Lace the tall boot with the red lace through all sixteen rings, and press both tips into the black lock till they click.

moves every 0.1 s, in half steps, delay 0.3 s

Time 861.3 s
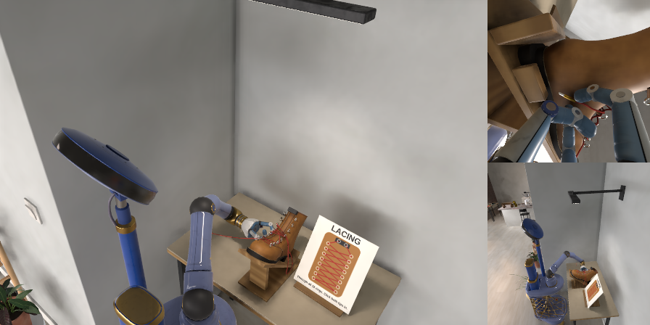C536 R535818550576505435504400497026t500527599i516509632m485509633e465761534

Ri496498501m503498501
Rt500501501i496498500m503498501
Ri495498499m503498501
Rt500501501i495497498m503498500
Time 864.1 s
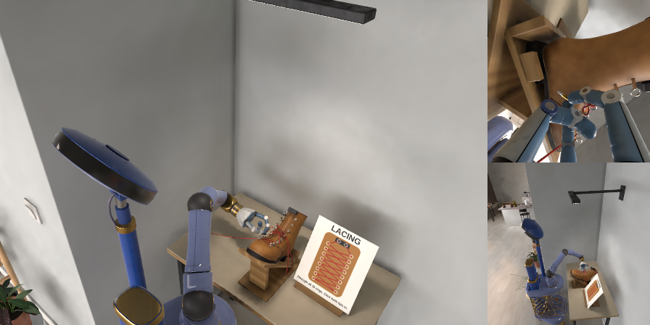C536 R528806556574540445531408475013t500527598i508503633m491503634e465745523

R504436495546488545500
R506446492538478543500
R512454488528466539500
R515464485521456536500
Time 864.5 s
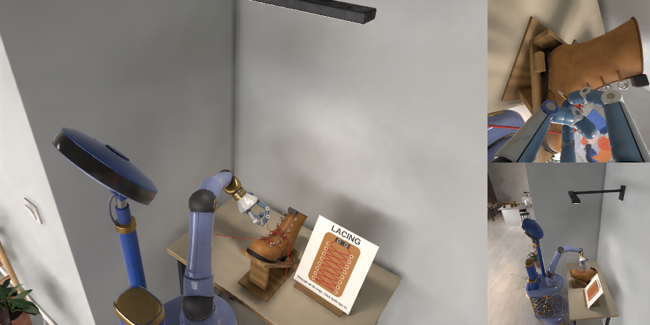C536 R527795556561572467557431455013t500527598i507503633m491503634e470727502

R518470484520450533500
R518474484518448532500
R521474483517448532500
R523478484513446530500
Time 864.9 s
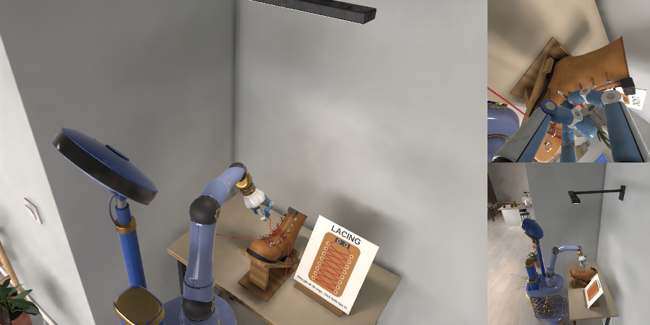C536 R530788554545589498584457467013t500527598i507503633m491503634e473718481

R523482484511446525500
R519488487502442510500
R515492491494440495500
R512494492489438486500
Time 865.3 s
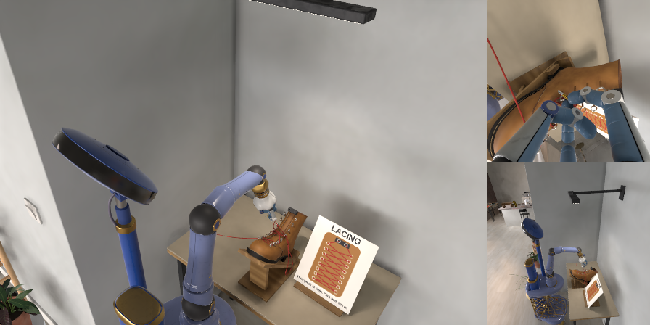C536 R533783551522595521597478500013t500527598i507503633m491503634e474716472

R512496492488438483500
R513498491490438482500
R512498492490440482500
R512498492490440484500
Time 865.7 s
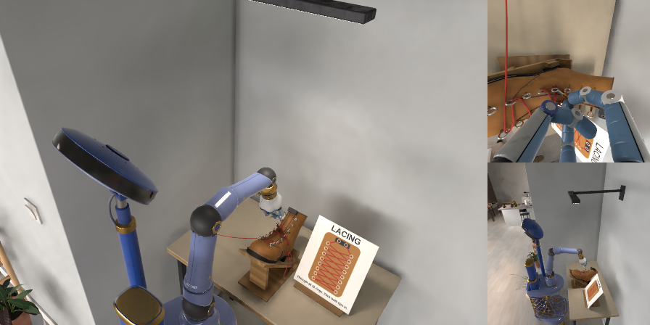C536 R536782550519595524585472544013t500527598i507503633m491503634e475716471

R512496492488440483500
R514498493489440482500
R511500494489440482500
R511502496486442476500
